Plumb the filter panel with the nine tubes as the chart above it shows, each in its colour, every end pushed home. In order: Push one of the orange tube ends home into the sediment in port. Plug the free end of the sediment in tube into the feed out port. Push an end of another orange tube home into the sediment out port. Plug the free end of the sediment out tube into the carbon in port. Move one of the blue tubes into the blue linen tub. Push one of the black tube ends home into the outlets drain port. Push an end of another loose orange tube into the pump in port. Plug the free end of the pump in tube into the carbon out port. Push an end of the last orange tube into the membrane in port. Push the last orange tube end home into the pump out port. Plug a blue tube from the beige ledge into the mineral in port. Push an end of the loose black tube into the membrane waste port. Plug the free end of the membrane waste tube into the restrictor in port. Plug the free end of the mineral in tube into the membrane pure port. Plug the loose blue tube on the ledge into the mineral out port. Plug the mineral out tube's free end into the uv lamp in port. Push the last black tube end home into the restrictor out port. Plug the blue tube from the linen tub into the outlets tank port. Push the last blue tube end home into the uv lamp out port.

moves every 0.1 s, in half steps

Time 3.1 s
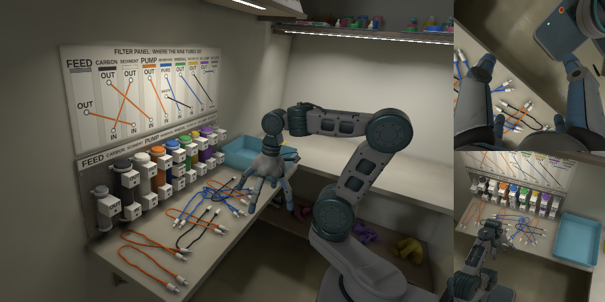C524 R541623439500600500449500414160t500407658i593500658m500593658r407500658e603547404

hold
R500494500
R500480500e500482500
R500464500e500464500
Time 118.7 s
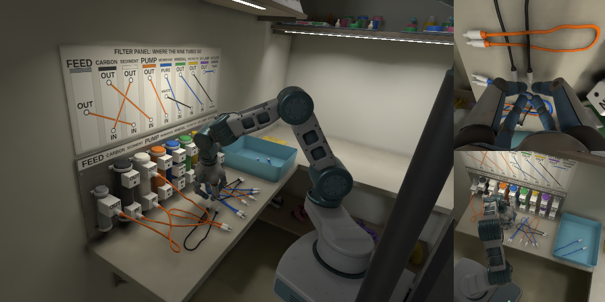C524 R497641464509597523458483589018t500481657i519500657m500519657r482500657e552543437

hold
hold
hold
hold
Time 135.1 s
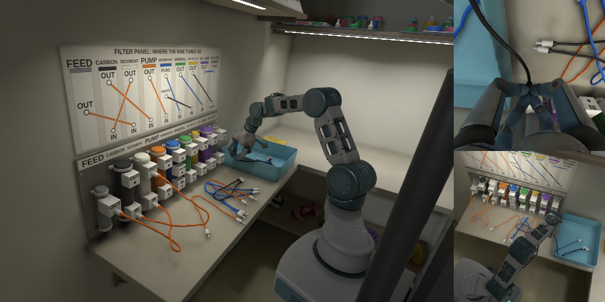C524 R519632533469593520408476468005t500485654i514500655m500509652r493500652e582546467

R464538487488512503500t500526482i461500467m500467471r532500471
R474516500t500522486i467500474m500473478r526500478
R484504508t500517490i472500481m500478484r521500484
R489500507t500521487i468500476m500473480r526500480
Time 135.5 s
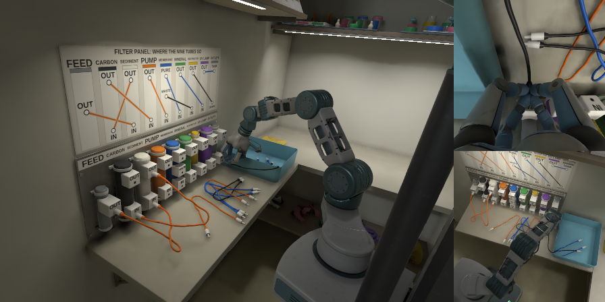C524 R514636533469593518408474472005t500485654i514500655m500509652r492500652e577549470

R494498505t500519488i470500478m500476482r524500482
Rt500514492i477500485m500483488r517500488
Rt500512493i480500487m500485490r514500490
hold
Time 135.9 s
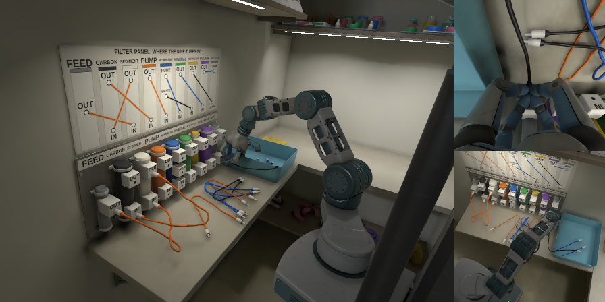C524 R514636534469593518408474472006t500485655i514500655m500510653r492500652e576549470

Rr515500490
hold
hold
hold
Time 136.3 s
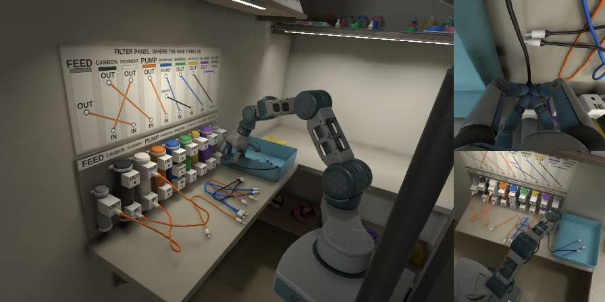C524 R514636534469593518408474472006t500485655i514500655m500510653r492500652e577549470

R497500500
R494502501
R492502501498498499500
R490500503
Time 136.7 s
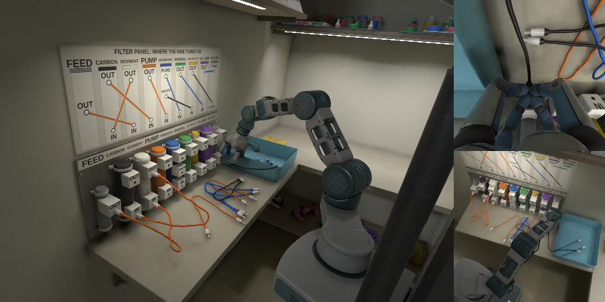C524 R512636534469593517408475471006t500485655i514500655m500510653r492500652e576550471

R490500503
R492500504
R491498505
R489498504
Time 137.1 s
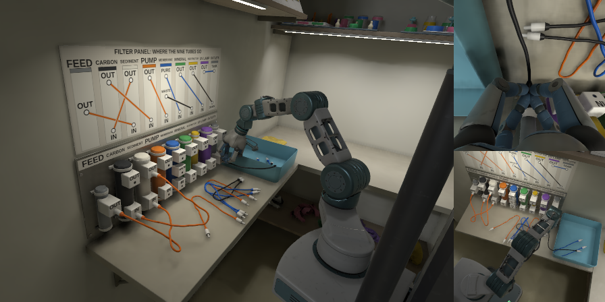C524 R511636535469594517408475471006t500484655i514500655m500510653r492500652e574550472

R490500503
R490500503t500516491i475500483m500479486r520500486
Rt500520488i470500478m500475481r525500481
Rt500523485i466500473m500470476r529500476
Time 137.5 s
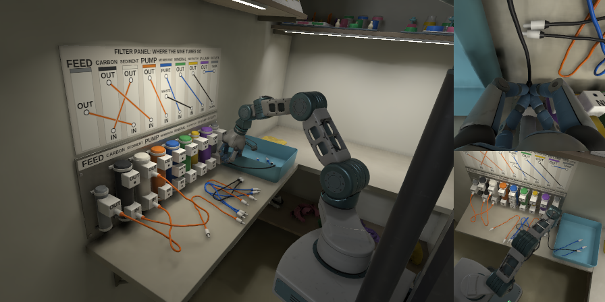C524 R510636535469594517408475471006t500485655i514500655m500509652r492500652e573551472

Rt500526482i462500468m500467471r532500471
Rt500529479i458500462m500464466r536500466
Rt500530478i457500460m500462464r537500464
R496500502505500506500t500530477i457500459
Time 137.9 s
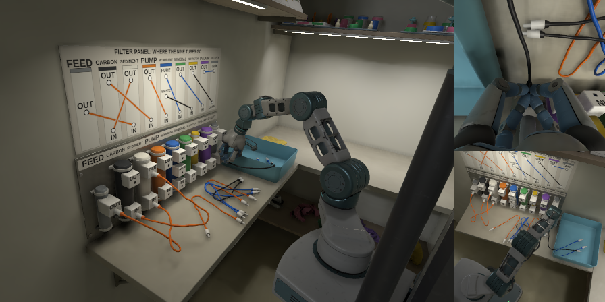C524 R510636535469593517408475471005t500485654i514500655m500509652r493500652e573551472

R497500500512500520500
R500500500518500529500
R500498500518498532500
R497498500518498532500
